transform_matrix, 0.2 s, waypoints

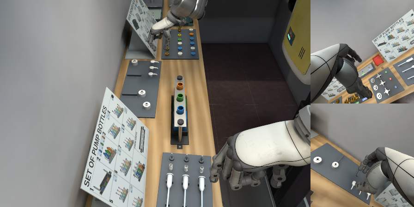R 601 -301 1083, 0 0 -100, 100 0 0, 33, tips 15 26 134, 26 75 135, 7 75 135, -11 44 71. L 420 534 1347, 0 3 -100, -100 1 0, 61, tips 10 3 134, 16 -102 135, 6 -47 80, -11 -44 72. Base. Camera 550 769 1760, 6 -71 -70, -100 -4 -4
right matrix: -0.001 1.000 0.000 0.601 1.000 0.001 0.004 -0.301 0.004 0.000 -1.000 1.083; gripper: 0.033; thumb: 0.015 0.026 0.134; index: 0.026 0.075 0.135; middle: 0.007 0.075 0.135; ring: -0.011 0.044 0.071
left matrix: -0.007 -1.000 -0.003 0.420 -0.999 0.007 0.034 0.534 -0.034 0.003 -0.999 1.347; gripper: 0.061; thumb: 0.010 0.003 0.134; index: 0.016 -0.102 0.135; middle: 0.006 -0.047 0.080; ring: -0.011 -0.044 0.072
base: 0.000 0.000 0.000

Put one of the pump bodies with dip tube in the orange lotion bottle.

right thumb: 0.015 0.025 0.134; ring: -0.011 0.043 0.070
left matrix: -0.015 -1.000 -0.002 0.424 -0.996 0.015 0.083 0.529 -0.083 0.003 -0.997 1.297; gripper: 0.048; thumb: 0.012 -0.007 0.134; index: 0.016 -0.092 0.135; middle: 0.006 -0.047 0.081
